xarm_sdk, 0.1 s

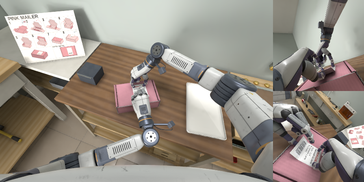R 568 -14 87, -7 -2 -100, -17 98 -1, 27, tips 15 17 124, 15 76 125, 6 43 75, -10 40 66, -22 39 59. L 493 -26 117, 88 12 -47, -44 -18 -88, 31, tips 15 -14 124, 15 -78 126, 6 -43 74, -10 -40 66, -22 -39 60. Base. Head 0 55. Camera 122 0 657, 58 0 -81, 0 -100 0
right.set_servo_cartesian([567.7, -13.8, 86.6, -179.5, -3.9, -170.0])
right.set_gripper_position(243)
right.move_thumb(14.7, 17.0, 124.3)
right.move_index(15.1, 75.7, 125.4)
right.move_middle(6.4, 43.1, 74.6)
right.move_ring(-9.7, 40.4, 66.0)
right.move_little(-21.6, 39.4, 59.3)
left.set_servo_cartesian([492.8, -26.2, 117.1, -118.0, -5.9, -78.7])
left.set_gripper_position(277)
left.move_thumb(14.9, -14.1, 124.4)
left.move_index(15.1, -77.7, 125.8)
left.move_middle(6.5, -43.2, 74.2)
left.move_ring(-9.9, -39.9, 66.2)
left.move_little(-21.6, -38.7, 59.8)
base.move(0.0, 0.0, 0.0)
head.move(-0.1, 54.5)

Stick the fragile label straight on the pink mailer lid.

right.set_servo_cartesian([567.6, -13.4, 82.1, -179.5, -4.1, -170.0])
right.set_gripper_position(242)
right.move_thumb(15.0, 17.0, 124.3)
right.move_index(14.7, 76.6, 125.7)
right.move_middle(6.3, 43.3, 74.7)
right.move_ring(-9.7, 40.4, 66.3)
right.move_little(-21.2, 39.5, 59.0)
left.set_servo_cartesian([492.8, -26.1, 117.0, -118.0, -6.0, -78.7])
left.set_gripper_position(275)
left.move_thumb(15.9, -14.4, 124.4)
left.move_index(14.9, -77.6, 125.9)
left.move_middle(6.5, -43.2, 74.3)
left.move_ring(-10.0, -39.8, 66.1)
left.move_little(-21.1, -39.2, 59.4)
base.move(-0.1, 0.0, 0.0)
